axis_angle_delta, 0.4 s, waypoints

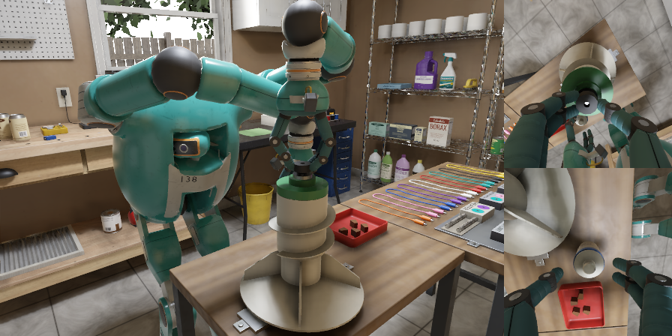R 407 135 126, -1 0 -100, -100 0 1, 71, tips 0 -45 146, 12 44 146, -12 44 146. L 551 10 288, -1 0 -100, -58 -81 0, 23, tips 0 21 145, 12 -20 146, -12 -19 146. Base. Camera 993 -393 459, -80 53 -29, 56 83 -3

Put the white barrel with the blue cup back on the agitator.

right position: 0.1 0.0 0.0; gripper: 7.2; thumb: 0.0 0.0 0.0; index: 0.0 0.0 0.0; middle: 0.0 0.0 0.0
left position: 0.0 0.2 0.0; rotation: -0.01 0.00 -1.00 55.6; gripper: 0.8; thumb: 0.0 -1.0 -0.4; index: 0.0 0.9 -0.3; middle: 0.0 0.7 -0.2
base: 0.0 0.0 0.0
